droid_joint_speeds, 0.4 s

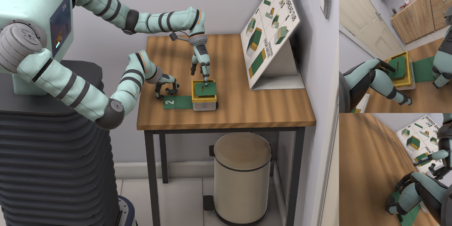R joints 53 10 -71 94 41 -83 78, 390 133 801, 1 1 -100, 79 61 2, 15, tips 14 20 91, 14 58 92, 5 37 62. L joints 34 34 -18 95 91 -92 8, 500 164 865, -12 -10 -99, -61 79 0, 51, tips 13 4 105, 13 -83 105, 5 -37 63. Torso joints 259. Base. Camera 689 -1441 1868, -15 80 -58, 99 15 -5

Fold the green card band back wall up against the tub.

[-0.01, 0.00, 0.00, -0.01, -0.01, 0.02, -0.01, 0.83, -0.001, 0.003, 0.000, 0.000, 0.000, 0.000, 0.000, 0.000, 0.000, 0.04, -0.01, 0.00, -0.07, 0.00, 0.01, -0.03, 0.37, 0.000, 0.000, 0.000, 0.000, 0.000, 0.000, 0.000, 0.000, 0.000, 0.000, 0.000, 0.000, 0.000]
